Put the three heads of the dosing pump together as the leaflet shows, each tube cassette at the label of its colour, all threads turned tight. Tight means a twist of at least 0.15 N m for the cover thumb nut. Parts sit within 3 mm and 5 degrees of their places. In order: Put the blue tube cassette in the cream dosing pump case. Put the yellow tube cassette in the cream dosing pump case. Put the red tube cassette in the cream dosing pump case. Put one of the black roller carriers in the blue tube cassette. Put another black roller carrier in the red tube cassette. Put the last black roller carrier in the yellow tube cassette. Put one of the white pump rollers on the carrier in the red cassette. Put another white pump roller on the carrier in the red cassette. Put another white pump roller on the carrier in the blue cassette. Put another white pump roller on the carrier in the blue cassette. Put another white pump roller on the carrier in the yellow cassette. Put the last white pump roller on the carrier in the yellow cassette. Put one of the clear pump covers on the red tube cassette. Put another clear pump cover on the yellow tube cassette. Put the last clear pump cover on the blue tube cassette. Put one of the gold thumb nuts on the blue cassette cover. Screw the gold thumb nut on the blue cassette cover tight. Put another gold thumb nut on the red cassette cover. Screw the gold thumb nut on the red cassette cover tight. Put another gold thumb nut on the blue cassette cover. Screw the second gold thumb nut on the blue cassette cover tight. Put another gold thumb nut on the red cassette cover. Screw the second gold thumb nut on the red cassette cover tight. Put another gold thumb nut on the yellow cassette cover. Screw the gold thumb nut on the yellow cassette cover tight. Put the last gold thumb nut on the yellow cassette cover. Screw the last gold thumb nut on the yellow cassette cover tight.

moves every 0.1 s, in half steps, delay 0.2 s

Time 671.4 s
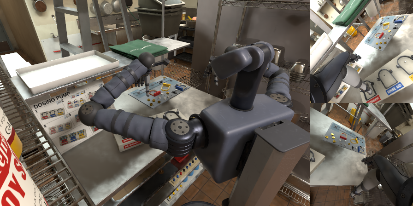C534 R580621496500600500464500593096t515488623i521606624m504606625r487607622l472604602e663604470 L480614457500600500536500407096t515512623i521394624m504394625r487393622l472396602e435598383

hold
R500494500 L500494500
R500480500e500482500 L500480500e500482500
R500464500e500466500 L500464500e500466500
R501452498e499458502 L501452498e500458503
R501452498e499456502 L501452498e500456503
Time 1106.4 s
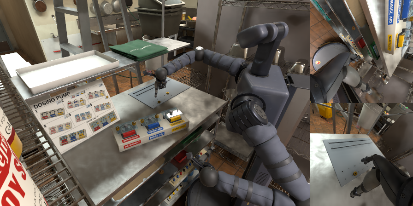C534 R499660527487599502511500599093t515494624i524602625m506603625r490540566l478539560e570597542 L557677402552505585546414477096t515512623i521394624m504394625r487393622l472396602e618651323

R504538515500466491500t500513500i500489500m500487500
R506536516502466490500t500513500i500489500m500488500
R506534516502466492500t500512500i500489500m500488500e519504515
R506532516502466492500t500510500i500488500m500488500e519504515
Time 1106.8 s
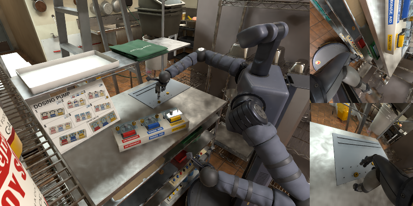C534 R500670531494600499483500598054t515514624i524584626m506584625r490540566l478539560e575600546 L557677402552505585546414477096t515512623i521394624m504394625r487393622l472396602e618651323

R506528516501468494500t500499500i500495500m500495500e521506516
R505528513502470496500t500507499i500496499m500496499r500500499l501500499e517504512
R503518508501482498500t500501500i500496500m500497500l501500500e510502507
R501504503500494500500t500503500i500495500m500496500e506502505
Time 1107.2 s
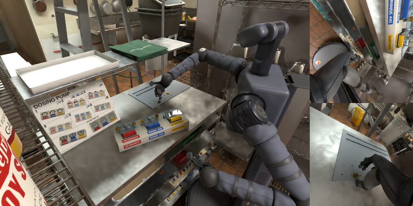C534 R502676534499600499461500592039t515520624i524574626m506574625r490540566l478539560e579601549 L557677402552505585546414477096t515512623i521394624m504394625r487393622l472396602e618651323

Rt500504500i500497500m500498500
Rt502519495i499491498m500491498r500500498l500500498
Rt500504499i500497499m500498499r500500499l499500500
Rt499495501i500502500m500501501r500500501l500500501
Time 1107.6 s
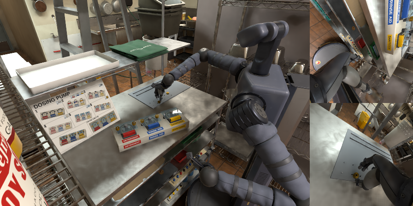C534 R502677535500600500456500590029t515526624i524569625m506570625r490540566l479539559e579601550 L557677402552505585546414477096t515512623i521394624m504394625r487393622l472396602e618650324

Rt499489503
hold
hold
hold
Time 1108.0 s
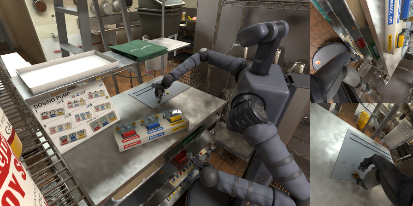C534 R502677535500600500456500590030t515524625i523570625m506569625r490540566l479539560e579601550 L557677402552505585546414477096t515512623i521394624m504394625r487393622l472396602e618650324

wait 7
R501510503501500498500
R501522503
R502526501
R500522500
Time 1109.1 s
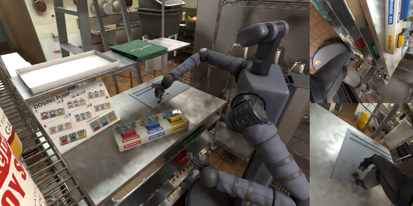C534 R502679535500600500456500590030t515524625i523570625m506569625r490540566l479539560e579602549 L557677402552505585546414477096t515512623i521394624m504394625r487393622l472396602e618650323

R500518500
R500512500
hold
hold
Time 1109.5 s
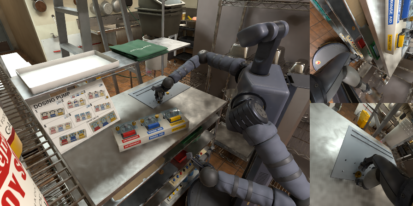C534 R502683535501600500457500590030t515524625i523570625m506569625r490540566l479539560e579604549 L557677402552505585546414477096t515512623i521394624m504394625r487393622l472396602e618650323

R500500500
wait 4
Rt500507500i500497501m500495500
hold
Rt500506500i500496500m500495500
Rt500505500i500494500m500495500
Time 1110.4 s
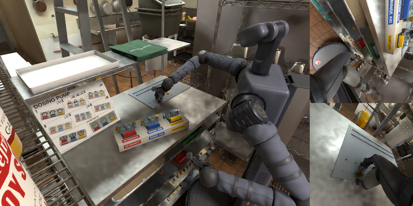C534 R502684535500600500456500590023t515529625i523568626m506566625r490540566l479539560e578605549 L557677402552505585546414477096t515512623i521394624m504394625r487393622l472396602e618650324

Rt500505500i500494500m500495500
Rt500505500i500495500m500495500
Rt500504499i500498499m500499499
Rt501509497i499496498m500497498r500500498l500500498
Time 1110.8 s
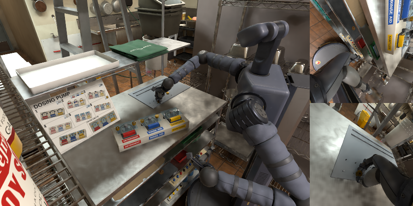C534 R502684535500600500457500590015t515532625i524563626m506562626r490540566l479539560e578604549 L557677402552505585546414477096t515512623i521394624m504394625r487393622l472396602e618650324

Rt501515495i499494498m500495497r500500497
Rt501515495i499493498m500494498l501500497
R500492500i499491497m500493497r500500497
R500480500r500500497l501501497
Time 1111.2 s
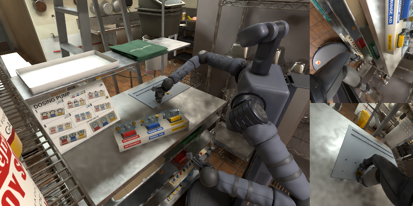C534 R502684535500600500457500590013t515534624i524564626m506562625r490540564l479539558e578605549 L557677402552505585546414477096t515512623i521394624m504394625r487393622l472396602e618650324

R501472487r500500497
R504472462500498500500i499492498r500500497l500500498
R507472437r500500497l500500498e482482487
R509466418500496500500e474480479
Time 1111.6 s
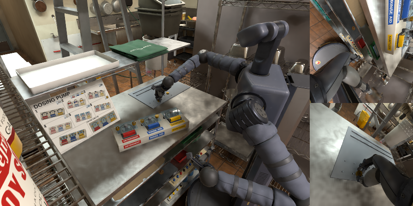C534 R503679532500600500456500590013t515534624i524563625m506561625r490540560l479540555e578602549 L557677402552505585546414477096t515512623i521394624m504394625r487393622l472396602e618650324

R508462409500496500500r500501497l500501498e468482474
R509464407500496500500e467482472
R509462407500496500500
R511464408501496498500t502514495r499501499l500501499
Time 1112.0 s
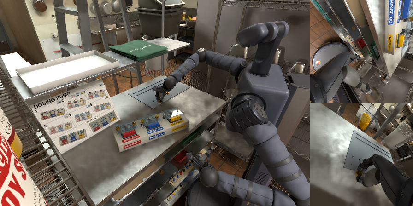C534 R504671513500600500454500589013t515534624i524563626m506561625r490541557l479541552e572598544 L557677402552505585546414477096t515512623i521394624m504394625r487393622l472396602e618651323

R509462407501494498500
R509464407498494499500e461482456
R509468407498496499500r500502499e461480451
R510472406500496500500
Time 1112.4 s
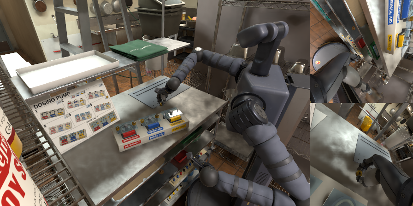C534 R507663492500600500450500587013t515534624i524563626m506561625r490542556l478542551e563595535 L557677402552505585546414477096t515512623i521394624m504394625r487393622l472396602e618650323

R509482412500496500500
R507490431500496500500
R505498456
hold
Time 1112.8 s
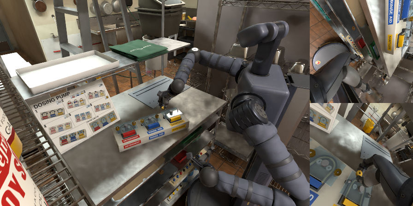C534 R509659474500600501448499585013t515534624i524563626m506561625r490543556l478542551e555594523 L557677402552505585546414477096t515512623i521394624m504394625r487393622l472396602e618651323

R501500498498500499500
hold
hold
hold
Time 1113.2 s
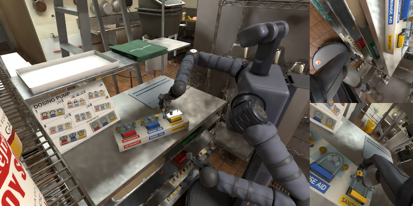C534 R509659471500600500448500585013t515534624i524563626m506561625r490543556l478542551e554594522 L557677402552505585546414477096t515512623i521394624m504394625r487393622l472396602e618651323

hold
hold
R503506499
R503512497
R503514497499498502500
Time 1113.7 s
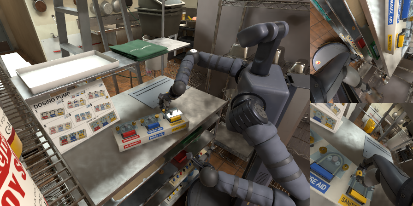C534 R509660471500600500447500585013t515534624i524563626m506561625r490543556l478542551e554594522 L557677402552505585546414477096t515512623i521394624m504394625r487393622l472396602e618651323

R501512498t503514496i498491497m499494498
R500510500
R500508500
R500506500
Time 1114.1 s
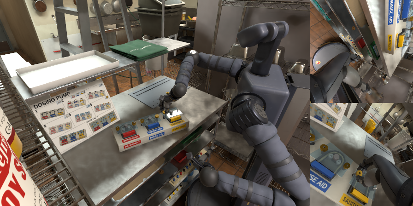C534 R509662471500600500447500585013t516534624i524563625m506561625r490543556l478542551e554596522 L557677402552505585546414477096t515512623i521394624m504394625r487393622l472396602e618651323

hold
hold
hold
R500502500
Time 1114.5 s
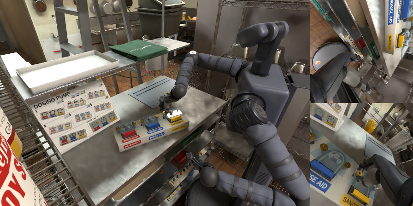C534 R509663471499600500447500585013t516534624i524563625m506560625r490543556l478542551e554596522 L557677402552505585546414477096t515512623i521394624m504394625r487393622l472396602e618651323

R500504500
R500506500
R500506500
hold
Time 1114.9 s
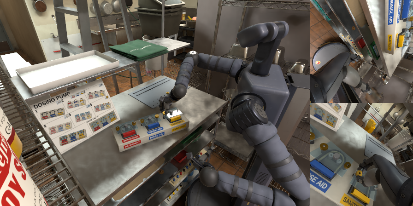C534 R509663471500600500447500585013t516533624i524563625m506560625r490543556l478542551e554597522 L557677402552505585546414477096t515512623i521394624m504394625r487393622l472396602e618651323

Rt501515495
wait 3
Rt501511497i499493498m500496499
Rt500504499i500498499m500499499
Rt500499500i500501500m500501500
Rt500498500i500502500m500502500
Rt500497500i500503500m500503500
Rt500496500i500504500m500504500
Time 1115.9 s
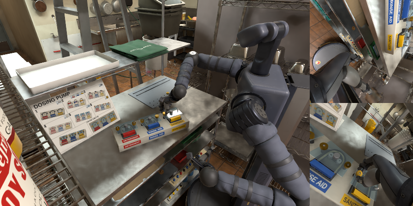C534 R509664471499600500447500585016t515532625i524565626m506562625r490543556l478542551e554597521 L557677402552505585546414477096t515512623i521394624m504394625r487393622l472396602e618651323

Rt500493500i500505500m500506500r500498504l501498502
Rt500495500i500502500l500499503
Rm501503500r500498507l500498506
Rr500500504
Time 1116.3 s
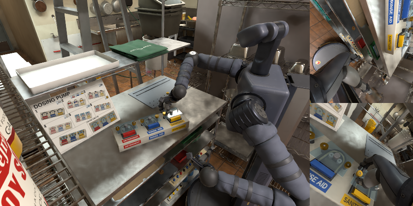C534 R509664471499600500447500585028t515526625i524569625m506568625r490541559l478540553e554597521 L557677402552505585546414477096t515512623i521394624m504394625r487393622l472396602e618651323

R499500497r500500502l500500503
R487502474r500500502l501500502
R483506459501500498500r500500502e478504457
R520504489r500500502e498494495
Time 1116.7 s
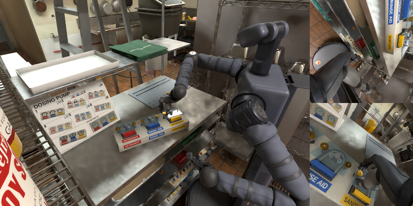C534 R508664469499600500447500585029t515525625i524569625m507570625r490541563l478540558e553598519 L557677402552505585546414477096t515512623i521394624m504394625r487393622l472396602e618651323

R559502529m500495499r500500502l500500501
R540500556m499491498
R496500557i498494499r500499501
R446498517m500499500
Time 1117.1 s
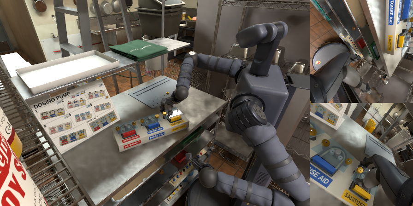C534 R513665474500600500447500585029t515525625i524570626m507568625r490541566l478539559e555597524 L557677402552505585546414477096t515512623i521394624m504394625r487393622l472396602e618651323

R425500468m500501501
R458500437e467502441
R510500441t510508500m500501500e478500457
R559502487t502503499e504496506
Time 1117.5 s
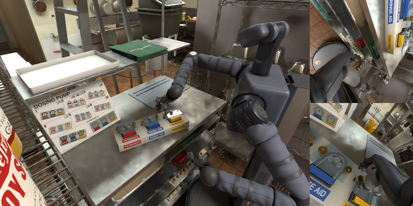C534 R504664467501600500447500585030t514523625i524569625m507569626r490540566l478539559e552597518 L557677402552505585546414477096t515512623i521394624m504394625r487393622l472396602e618651323

R577498538t500501500
R545500565t499500500
R501502564m496490497
R450498517m498496499
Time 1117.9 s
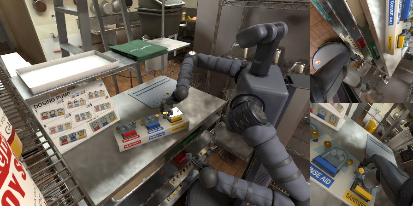C534 R513665473500600500446500584030t515525624i524571626m508571626r490540566l478539559e555597524 L557677402552505585546414477096t515512623i521394624m504394625r487393622l472396602e618651323

R427500467m499499500
R457500436m500501501
R504500438t511509500e478500457
R556500484t503503499e501496503
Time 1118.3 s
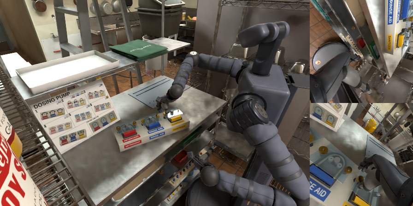C534 R504665468501600500447500585030t514523625i524569625m506568625r490540566l478539559e552598518 L557677402552505585546414477096t515512623i521394624m504394625r487393622l472396602e618651323

R577498538e526496549
R545500565t499499500e531494556
R493500558m499494498e523494537
R444500512e495498491
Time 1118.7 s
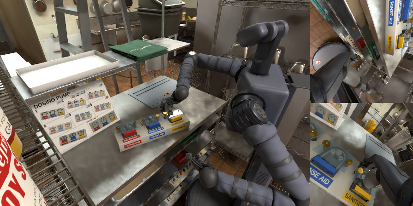C534 R513664475500600500447500585029t515525624i524569625m506569626r490540566l478539559e555597524 L557677403552505585546414477096t515512623i521394624m504394625r487393622l472396602e618650324

R424502463e470508449
R457498436t505502500e467508441
R508500444t509509500m500501500e479502460
R559500487t502503500 Le500500500
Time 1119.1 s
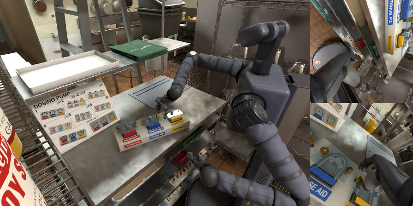C534 R503665469501600500447500585031t513522624i524569625m506568625r490540566l478539559e552597518 L557677402552505585546414477096t515512623i521394624m504394625r487393622l472396602e618650323

R576498537t500501500
R544500562
R494500557t500501500m499498499
R444498512t500499500m500499500e495492491
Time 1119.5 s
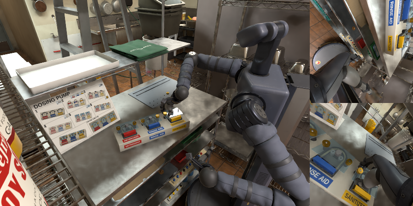C534 R514665473500600500447500585030t515525624i524571626m506570625r490540566l478539559e555597524 L557677402552505585546414477096t515512623i521394624m504394625r487393622l472396602e618650324

R424500465
R457498436
R507500442t510509500m500499500
R557502486t502503500
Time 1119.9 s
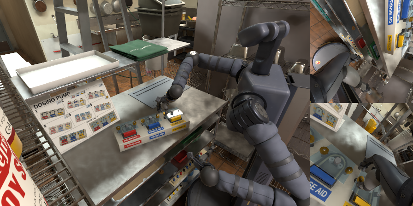C534 R504665467501600500447500585031t514523625i524569625m506569625r490540566l478539559e552597518 L557677402552505585546414477096t515512623i521394624m504394625r487393622l472396602e618650323

R576498537e526490549
R543500564
R494500557m499494499
R444498512
